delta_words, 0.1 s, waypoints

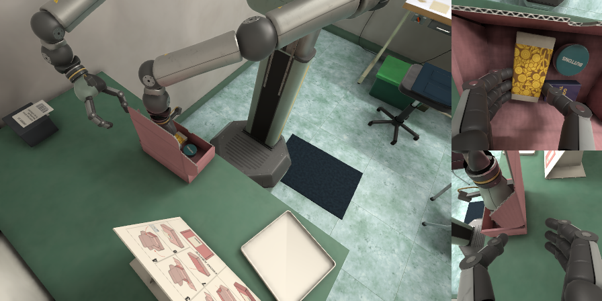R -315 631 528, 61 68 -41, -59 5 -80, 61, tips 0 -40 145, 23 38 146, 0 38 146, -23 39 146. L -165 761 504, 1 100 -2, 82 -2 -58, 46, tips 0 33 144, 23 -30 147, 0 -31 147, -23 -32 147. Base. Camera 1577, 6 84 54, 100 -7 0

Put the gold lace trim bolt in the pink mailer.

R left 1 down 2 near 2 tipaway 0t500500500i500499500m500500500r500500500 L right 1 down 14 away 1 tipaway 1 tipleft 1 close 14t500491500i500506499m500506499r500505499 B500500501
